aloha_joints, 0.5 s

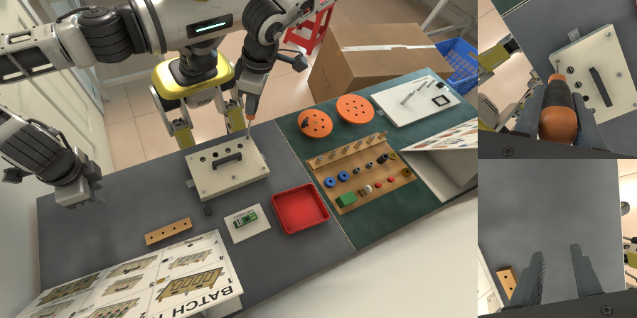R joints 100 97 -98 127 -89 93 -55, 291 -391 912, 0 0 -100, -100 9 0, 30. L joints 131 19 -107 122 125 -70 134, 281 26 1004, -1 0 -100, 69 -72 0, 29. Torso joints 359. Base. Camera 606 -212 1451, -40 26 -88, 48 88 5
[2.294, 0.333, -1.864, 2.125, 2.175, -1.223, 2.342, 0.26, 1.752, 1.693, -1.707, 2.221, -1.557, 1.621, -0.952, 0.27, 0.359, 0.000, 0.000, 0.000]

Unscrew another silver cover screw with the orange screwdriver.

[2.171, 0.367, -1.733, 2.128, 2.094, -1.344, 1.703, 0.01, 1.752, 1.694, -1.707, 2.222, -1.557, 1.621, -0.952, 0.27, 0.359, 0.000, 0.000, 0.000]
